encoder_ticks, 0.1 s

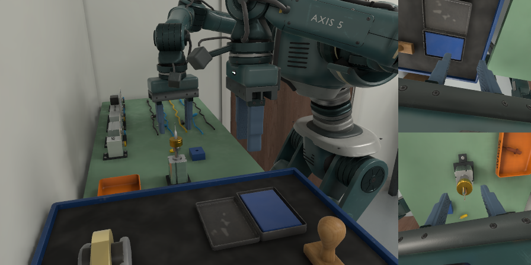R joints 104 -4 -104 70 -72 81 156, 470 83 157, 1 0 -100, 100 9 1, 57. L joints 94 72 -76 111 95 -107 33, 401 357 225, 2 5 -100, -11 -99 -6, 48. Torso joints 410. Base. Camera 602 791 424, -24 -90 -37, -96 27 -3
3231,2008,865,2846,1224,2972,3820,57,3120,2864,1178,3310,3123,831,2428,48,410,0,0,2048

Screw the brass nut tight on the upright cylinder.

3270,2026,900,2862,1246,3016,3745,61,3120,2864,1178,3310,3123,831,2428,48,410,0,0,2048
